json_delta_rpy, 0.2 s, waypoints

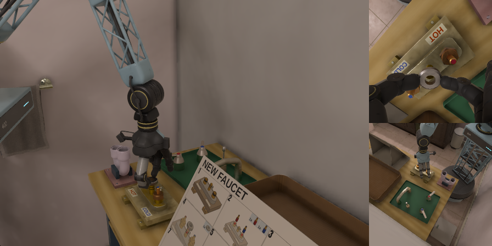R 599 -113 902, 1 2 -100, 42 91 2, 32, tips 0 -29 158, 30 107 171, 0 26 160, -30 96 176. Camera 597 -1047 1453, 11 93 -36, 99 -12 -1

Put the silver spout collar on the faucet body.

{"arm": {"position": {"x": 0.2, "y": 0.1, "z": -5.1}, "rotation": {"roll": 0.9, "pitch": -0.8, "yaw": 0.0}, "grip": 0.11, "thumb": {"thumb_x": 0.0, "thumb_y": 5.4, "thumb_z": -2.2}, "index": {"index_x": 0.0, "index_y": 1.6, "index_z": -0.4}, "middle": {"middle_x": 0.0, "middle_y": -8.3, "middle_z": -3.6}, "ring": {"ring_x": 0.0, "ring_y": -0.3, "ring_z": 0.2}}}
